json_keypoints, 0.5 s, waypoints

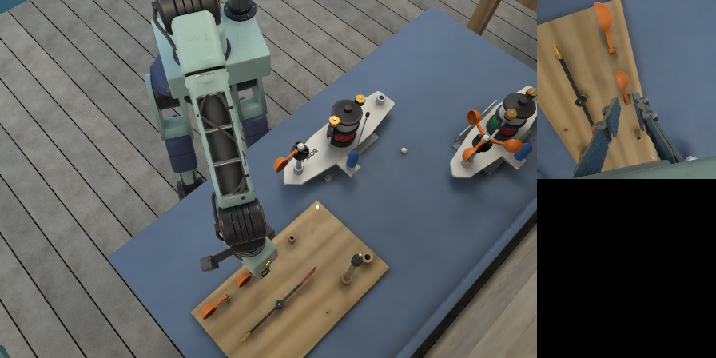R 589 -31 72, -3 7 -100, -91 -42 0, 26. Base. Camera 867 -96 1004, -45 15 -88, 31 95 0
{"arm": {"points": [593.1, -38.8, 192.0, 610.1, -21.1, 72.3, 568.1, -40.6, 72.4]}, "base": [0.0, 0.0, 0.000]}

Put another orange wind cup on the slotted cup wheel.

{"arm": {"points": [592.9, -38.1, 178.0, 607.5, -21.9, 58.4, 571.3, -38.7, 58.3]}, "base": [0.0, 0.1, 0.000]}
